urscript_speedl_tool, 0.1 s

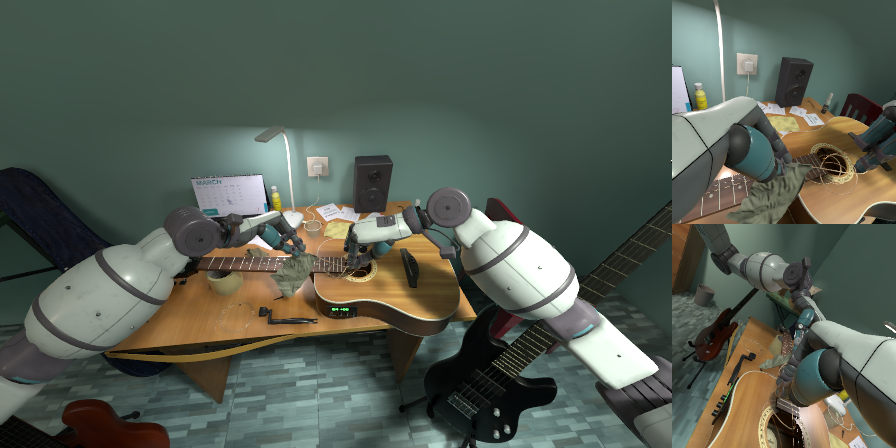R 46 469 406, -34 94 3, -94 -34 8, 0, tips 20 51 154, 25 64 155, 8 56 79. L -101 466 452, 67 74 -8, -14 2 -99, 0, tips 12 -52 152, 25 -64 155, 9 -56 79. Base. Head -6 40. Camera 638, 0 64 76, 100 0 0

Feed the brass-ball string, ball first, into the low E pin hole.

speedl(in_tool([0.015, -0.038, -0.016, 0.00, 0.00, 0.00]), a=5) # right
rq_move(255) # right
set_thumb([0.000, 0.000, 0.000]) # right
set_index([0.000, 0.000, 0.000]) # right
set_middle([0.000, 0.000, 0.000]) # right
speedl(in_tool([0.000, 0.000, 0.000, 0.00, 0.00, 0.00]), a=5) # left
rq_move(254) # left
set_thumb([0.000, 0.000, 0.000]) # left
set_index([0.000, 0.000, 0.000]) # left
set_middle([0.000, 0.000, 0.000]) # left
set_base([0.000, 0.000, 0.00])
set_head([0.00, 0.00])
